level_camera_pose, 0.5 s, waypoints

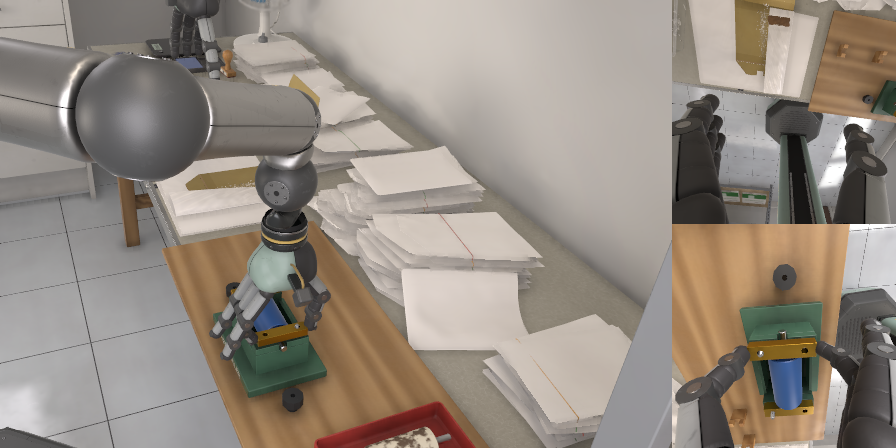R -38 629 728, -1 100 -1, -91 -1 -42, 69, tips 0 -46 145, 23 84 143, 0 40 147, -23 86 142. L -217 406 1176, 0 100 0, 48 0 -88, 126, tips 0 76 145, 23 -74 147, 0 -74 147, -23 -74 147. Base. Camera 726, 3 53 85, 100 -6 0
R490657432499600499409499458069t500500500i500500500m500500500r500500500 L446601544500600500548500412126t500500500i500500500m500500500r500500500 B500500500

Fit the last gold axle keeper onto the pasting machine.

R490658432499600499409499459054t500512499m500482497r500503498
